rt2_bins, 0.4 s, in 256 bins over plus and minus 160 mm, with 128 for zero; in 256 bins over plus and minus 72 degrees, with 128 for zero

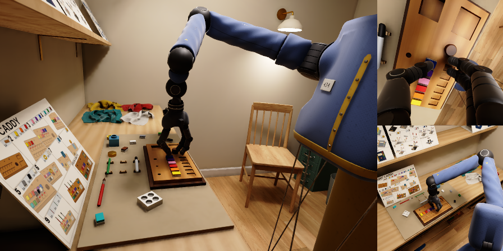R 663 -177 871, -4 -12 -99, -90 -43 9, 31, tips 0 -26 175, 15 27 178, -15 27 179. Base. Camera 740 645 1237, -15 -94 -30, -99 13 8

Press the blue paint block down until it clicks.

0 129 128 130 128 128 128 197 128 127 129 128 128 128 128 128 128 128 128 128
